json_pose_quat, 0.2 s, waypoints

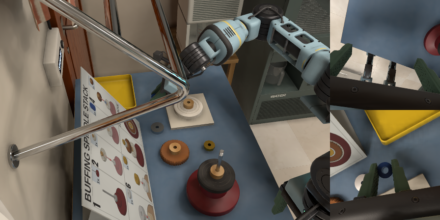R 486 -548 86, 51 -26 -82, -44 -90 1, 24. L 428 57 276, 0 0 -100, 0 -100 0, 110. Base. Camera 730 188 828, -25 -65 -72, -94 34 2
{"right": {"position": [0.486, -0.548, 0.086], "rotation": [0.072, 0.930, -0.217, 0.289], "gripper": 0.024}, "left": {"position": [0.428, 0.057, 0.276], "rotation": [0.000, 1.000, 0.000, 0.000], "gripper": 0.110}, "base": [0.000, 0.000, 0.000]}

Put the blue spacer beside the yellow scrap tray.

{"right": {"position": [0.488, -0.570, 0.031], "rotation": [0.074, 0.928, -0.214, 0.294], "gripper": 0.000}, "base": [-0.001, 0.000, 0.000]}
